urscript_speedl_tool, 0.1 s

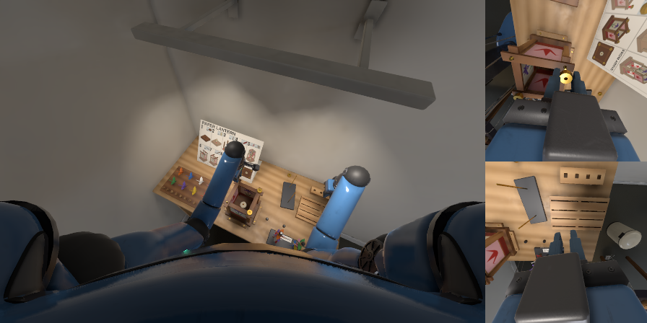R 393 708 269, 6 99 9, 98 -3 -22, 18. L -27 718 364, 1 100 0, 42 -1 91, 25. Base. Camera 965, 0 84 54, 100 0 0

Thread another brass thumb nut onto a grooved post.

speedl(in_tool([0.000, 0.000, 0.000, 0.00, 0.00, 0.00]), a=5) # right
rq_move(207) # right
speedl(in_tool([0.000, 0.000, 0.000, 0.00, 0.00, 0.00]), a=5) # left
rq_move(254) # left
set_base([0.000, 0.000, 0.00])
